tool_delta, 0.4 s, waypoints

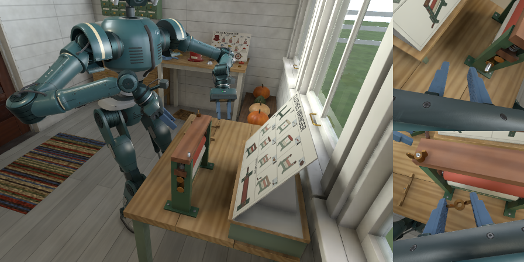R -71 398 716, 64 75 13, 19 0 -98, 39. L 139 446 873, 6 77 -64, -100 1 -9, 32. Base. Camera 1360, 2 51 86, 100 -4 0

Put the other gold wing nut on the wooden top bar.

R540642486473501530490 L500500500 B500500500
